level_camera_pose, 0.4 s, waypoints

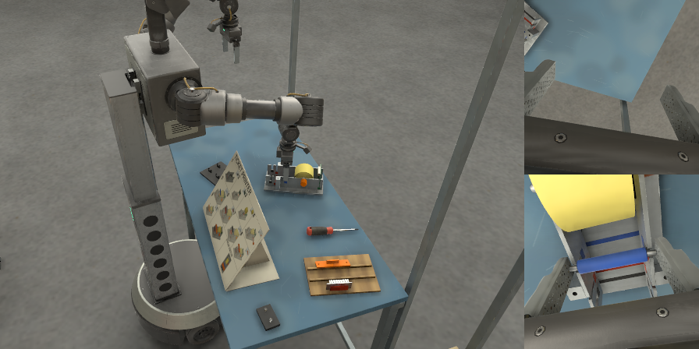R 110 1201 1451, 0 100 0, -12 0 -99, 85. L -124 792 1700, 0 100 0, -43 0 91, 110. Base. Camera 2124, 0 64 76, 100 0 0
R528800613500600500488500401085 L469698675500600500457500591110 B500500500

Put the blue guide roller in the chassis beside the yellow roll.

R528803613500600500488500401073
